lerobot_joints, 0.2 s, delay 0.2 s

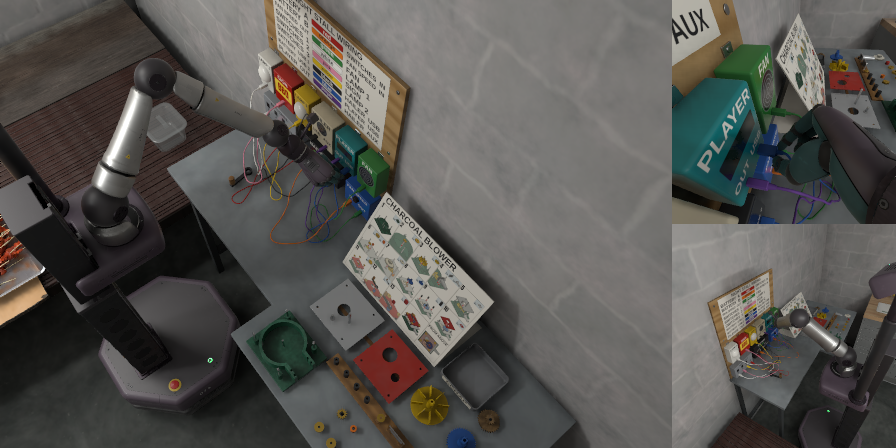R joints -19 51 -42 92 -34 16 139, 665 -213 205, 61 -7 -79, -12 -99 0, 3, tips 14 34 124, 15 60 127, 6 44 71, -10 40 62, -21 40 56. Torso joints 754. Base. Camera 29 -981 1634, 32 38 -87, 79 -62 1
{"j1.pos": -18.9, "j2.pos": 51.2, "j3.pos": -42.3, "j4.pos": 91.8, "j5.pos": -33.7, "j6.pos": 15.7, "j7.pos": 138.9, "grip.pos": 3, "thumb_x.pos": 14.4, "thumb_y.pos": 34.1, "thumb_z.pos": 123.8, "index_x.pos": 15.4, "index_y.pos": 59.5, "index_z.pos": 126.8, "middle_x.pos": 6.3, "middle_y.pos": 43.7, "middle_z.pos": 71.1, "ring_x.pos": -9.7, "ring_y.pos": 40.3, "ring_z.pos": 62.0, "little_x.pos": -21.2, "little_y.pos": 39.6, "little_z.pos": 56.1, "t1.pos": 753.6, "forward.pos": 0.0, "left.pos": 0.0, "turn_left.pos": 0.0}

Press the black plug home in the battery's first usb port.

{"j1.pos": -19.3, "j2.pos": 47.0, "j3.pos": -44.0, "j4.pos": 97.2, "j5.pos": -36.2, "j6.pos": 9.1, "j7.pos": 135.9, "grip.pos": 11, "thumb_x.pos": 15.7, "thumb_y.pos": 29.0, "thumb_z.pos": 124.1, "index_x.pos": 15.2, "index_y.pos": 64.8, "index_z.pos": 125.1, "middle_x.pos": 6.3, "middle_y.pos": 43.3, "middle_z.pos": 74.3, "ring_x.pos": -9.7, "ring_y.pos": 39.9, "ring_z.pos": 65.8, "little_x.pos": -21.4, "little_y.pos": 39.7, "little_z.pos": 58.6, "t1.pos": 753.6, "forward.pos": 0.1, "left.pos": 0.0, "turn_left.pos": 0.0}
